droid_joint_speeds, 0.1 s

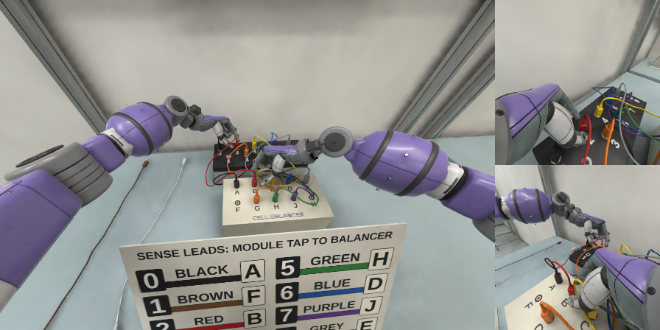R joints 82 49 -72 103 -82 43 -162, 464 -31 132, -36 53 -77, 82 57 0, 13, tips 15 27 124, 15 67 126, 6 43 74, -10 40 66. L joints 90 25 -70 50 112 -52 -6, 641 48 124, -27 -58 -77, -90 43 0, 16, tips 15 -25 125, 15 -67 125, 7 -43 74, -10 -40 66. Torso joints 471. Base. Head 0 46. Camera 148 0 511, 70 0 -72, 0 -100 0

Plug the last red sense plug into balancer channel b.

[0.22, 0.08, 0.17, 0.01, 0.19, 0.29, 0.06, 0.86, 0.000, 0.000, 0.000, 0.000, 0.000, 0.000, 0.000, 0.000, 0.000, 0.000, 0.000, 0.000, 0.22, 0.08, 0.07, 0.02, -0.02, -0.24, 0.13, 0.86, 0.008, -0.012, 0.000, 0.001, 0.010, 0.000, 0.000, 0.000, 0.000, 0.000, 0.000, 0.000, 0.000, 0.000, 0.000, 0.00, 0.00, 0.00]
